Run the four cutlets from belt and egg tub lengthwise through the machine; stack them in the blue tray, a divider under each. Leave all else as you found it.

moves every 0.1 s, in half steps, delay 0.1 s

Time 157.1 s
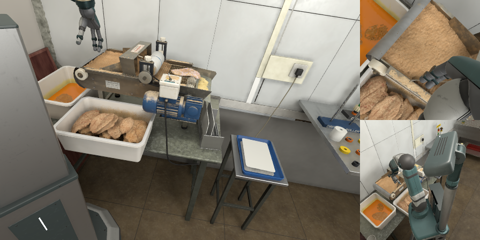C537 R412571456493589454522546586096t515490624i521604625m504604626e384460387

R368536559505480503500
R372536558505480503500
R381532553503482503500
R398526543503488503500
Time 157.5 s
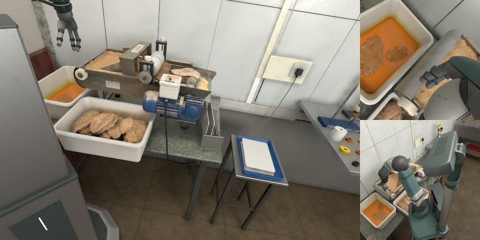C537 R386579467498590456508544590096t515490624i521604625m504604626e379462395

R422520533503492503500
R450514521503494501500
R471508514
hold
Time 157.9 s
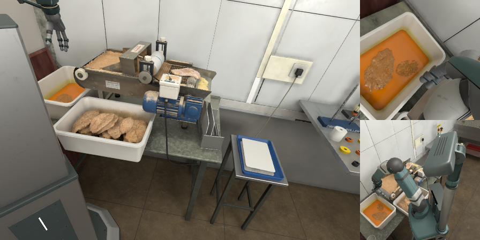C537 R372583473500591458501542591096t515490624i521604625m504604626e374465402

hold
hold
R494508502502498499500
R487520504506496500500
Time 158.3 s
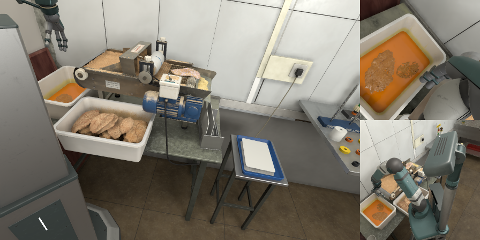C537 R371583474499591458501542591096t515490624i521604625m504604626e374465403

R477536508513494500500
R466554512519492500500
R456578513523490501500
R450596515526488502500
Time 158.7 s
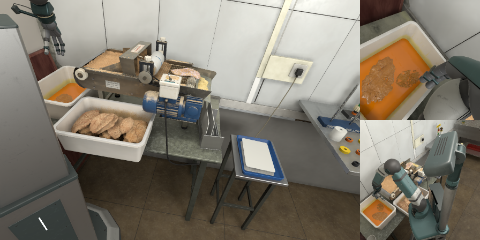C537 R365593476501595468496532595096t515490624i521604625m504604626e372467406

R451610517524488502500
R456618513518490502500
R467624509509492501500
R479628507
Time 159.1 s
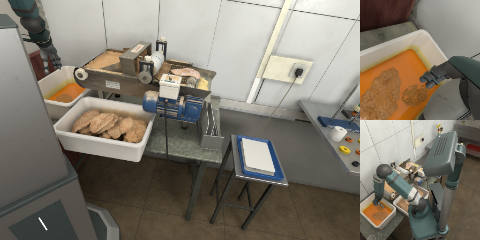C537 R356617480502598482488518598096t515490624i521604625m504604626e367478422

R489628504494498500500
R496626499489500499500
R501608497487500498500
R504586499489500499500
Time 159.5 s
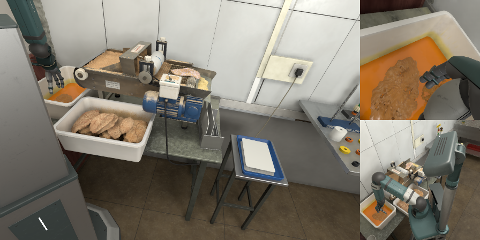C537 R354644480503597476487524596096t515490624i521604625m504604626e363499439

R504558499494502500500
R501536497496502499500
R500514500
R500504500
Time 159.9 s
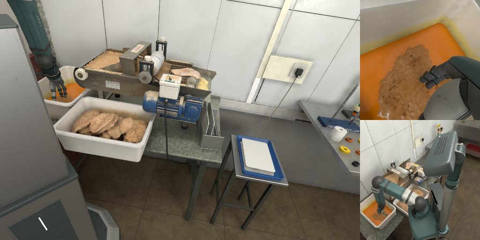C537 R354656480504596471488529595096t515490624i521604625m504604626e363511445

hold
hold
R500504500504500501500
R498512501509502501500
R496524501516504503500
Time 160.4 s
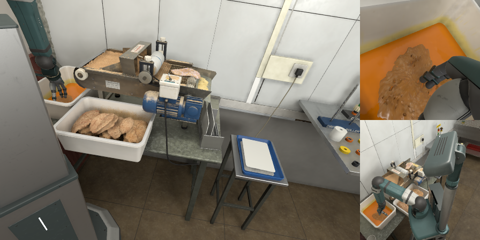C537 R354656480503596473488527596096t515490624i521604625m504604626e363512445

R494534502523504505500
R494538502525504506500
R494540500523504507500
R496536499518504504500
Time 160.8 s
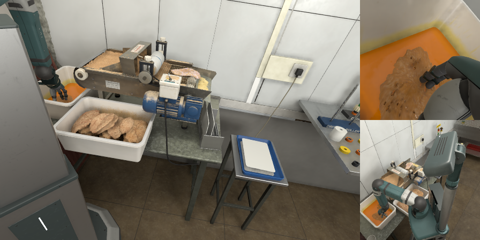C537 R353664481499599489490511599096t515490624i521604625m504604626e362520447

R498530501514502504500
R500524500509500501500
R499518498506500500500
R497514503504500501500
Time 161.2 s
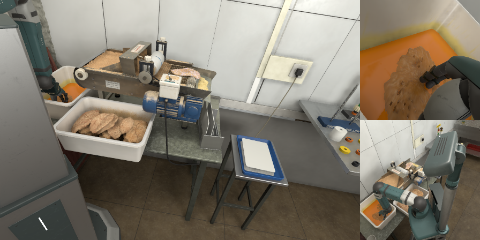C537 R352669482497600499491501600096t515490624i521604625m504605625e361528449

R492512509505500503500
R492512513507498502500
R492512513506498500500
R492510509
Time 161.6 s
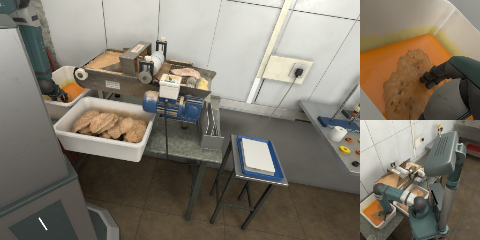C537 R352671484495600506491494599096t515490624i521603625m504604625e361532449

Rm501501500
hold
Ri501501499
Rt500506501i500495501m500494500
R495506504498500501500t500514501i500486501m500488500
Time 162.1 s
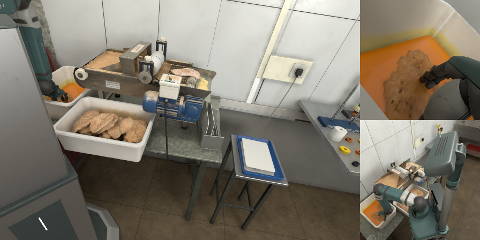C537 R351671485495600507490492599096t515490624i521603625m504603625e361533450

R496508506i500485501m500487501
R496508506t500511500i500488500m500487501
R497508505t500512500i500501500m500487500
R497508503t500501500m500488500
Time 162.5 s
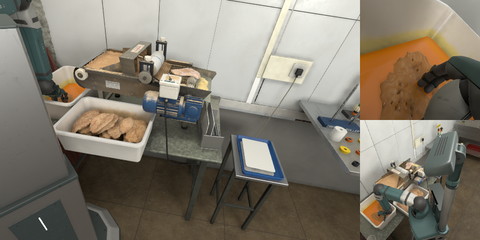C537 R351671486495600508491491599077t515501624i521592625m504592625e361533450

R497508503497500499500t500503500i500496500m500499500
R497508505t500509500i500490500m501498500
R497508505t500518500i500487500m501497500
R497508505t501520500i500488500m501495500
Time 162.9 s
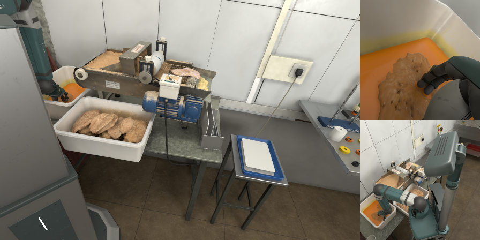C537 R351671488495599509491491599073t515502624i521590625m504589625e361533450

R496508506t501519500i500488500m500494500
R497508505t501516499i500488500m500493500
R497508503498500501500t500514498i500487499m500492500
R497506503t500512498i500487499m500492500
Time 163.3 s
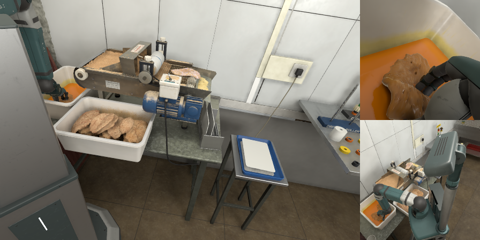C537 R351671489495599509491490599050t516518624i521582625m504583624e361534450

R497506503t500510498i500488499m500492500
R499508503t500506499
R498508501t499502500i500494500
R498506501t499500501
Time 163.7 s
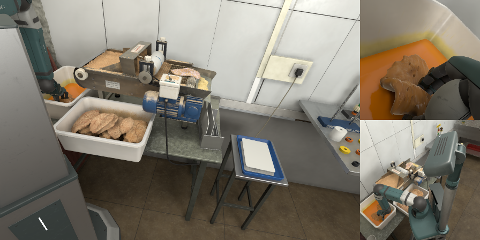C537 R350671491494599510491490599038t516524623i521576625m504576624e361534450

Rt499499501i500496500m500498501
Rt499500500i500497500
R499508498t500501500
Rt500501500
hold
Rt500503499
R498508501t500509499i500494500m500497500
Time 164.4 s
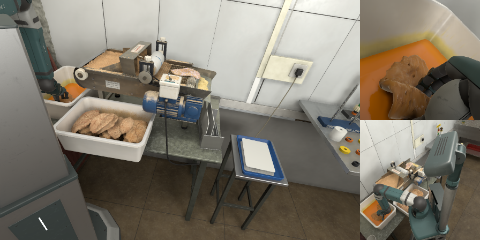C537 R350671491495599510491490599043t516518625i521576625m504575625e361534450

R497506505t500514497i500490498m501495499
R498506507t501516497i500489498m501494499
R497508505t501514497i500490498m500495499
R499508503498500501500t500510498i499491499m500496500
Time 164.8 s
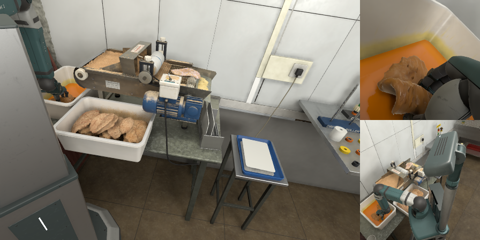C537 R350671493495599510491490599028t516528623i521570624m504571624e361534450

R499506503t500508499m500496501
R499506503t500507499i500492499
R499506503t500507498i500492498m500496500
R499506503497500499500t500507498i500492498m500496500
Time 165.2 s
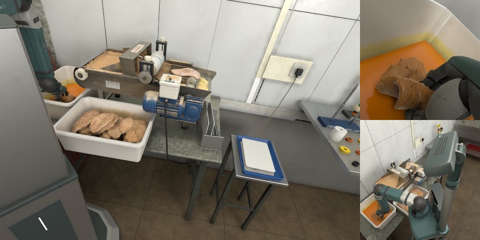C537 R350671494494599510491489599018t517533622i521565624m504567624e361534450

R499506504500500500500t500507498m500496500
R499506504i500494499
R499506503t500507498i500494499
R498506501m500498500
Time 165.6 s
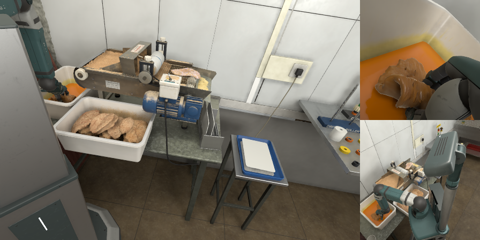C537 R350671495494599511491488599013t517535622i521562624m504564623e361535450

Ri500494498m500498500
Rt500508498m500497500
hold
R499504498i499495499
R497494499
R497478499
R496458501496498499500i500494498m500497500
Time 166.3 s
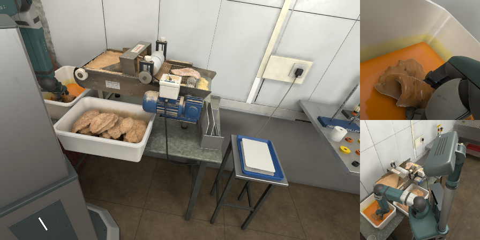C537 R350670495494599511491488599011t517536622i521561624m504563624e361534450

R496438501
R496430501496500499500m500496499
R496430501493500498500
R497430503491500499500
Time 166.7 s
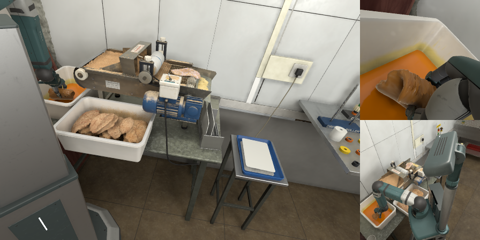C537 R349658495495599509491491599010t517537622i521560624m504563625e361522448

R499430503491500499500
R500430500489500498500
R501424502487500498500
R501410504480500498500
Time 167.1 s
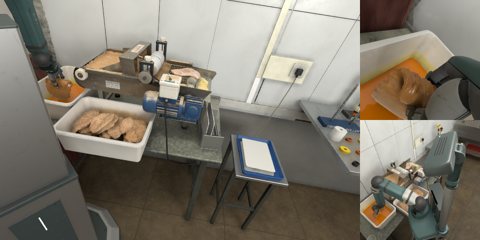C537 R349643496496600502490498600010t517537622i521560624m504563625e361507442

R502398506475500496500
R501398504475500496500
R503410503480500496500
R503438503485500499500
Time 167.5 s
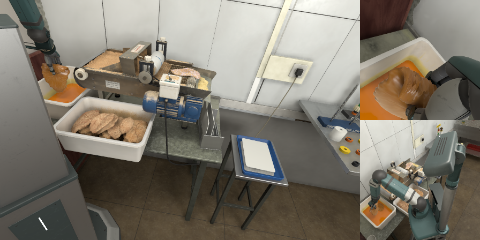C537 R349623496498599486491514599010t517537622i521560624m504563625e363490433

R501462502491500499500
R501482502496500499500
hold
hold
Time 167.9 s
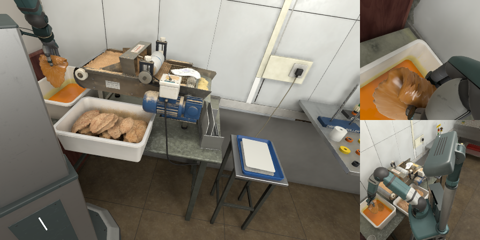C537 R350614496499598479491521597010t517537622i521560624m504563625e364485428

hold
hold
hold
hold
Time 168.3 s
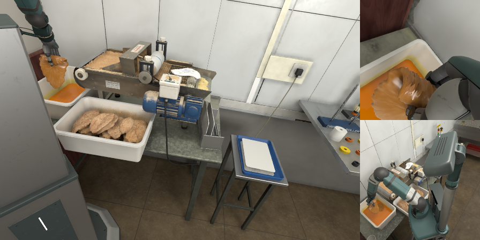C537 R350614496499598478491521597010t517537622i521560624m504563625e364485428

R501490502499496498500
R503478503497492497500
R506458506495484491500
R510440509492476488500
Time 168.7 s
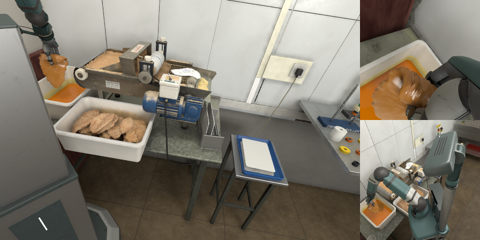C537 R350612496501597478489522597010t517537622i521560624m504563625e364484427

R513420513489466485500
R518402515485458482500
R521390518485452482500
R528386520483448482500
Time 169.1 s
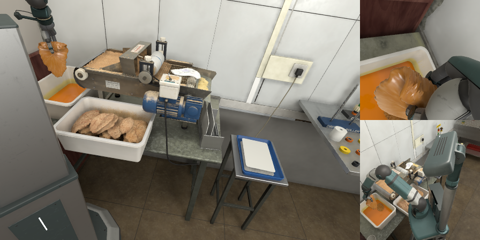C537 R353595499518594472469532589010t517537622i521560624m504563625e365479422

R544394523482444483500
R563412529482444483500
R582444536483452487500
R595472538484458491500
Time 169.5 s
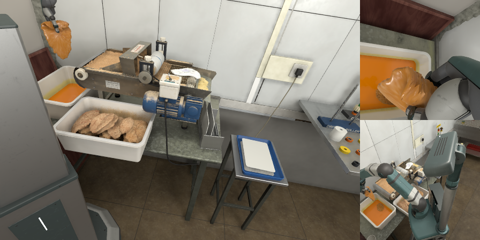C537 R364573504542587474442548566009t517537622i521560624m504563625e368477421

R601490537487462492500
R603502537490466495500t499506499
R598510534490468497500
R590518529491472499500i500494499
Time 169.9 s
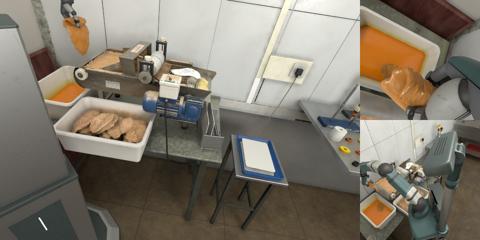C537 R385569512554582479429557541009t517538622i521560624m504563625e376485429

R567536517494480500500t500507498i500493499m501495499
R544552506497488499500
R530558496500494500500i499492498
R527558491t500508498m500494498
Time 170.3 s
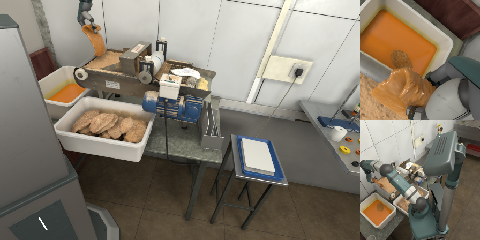C537 R401577517557580484424560527009t517538622i521560625m504563626e382494436

R532548489
R537538485
R539530485t500509497i500492497m500494498
R543526483500500500500
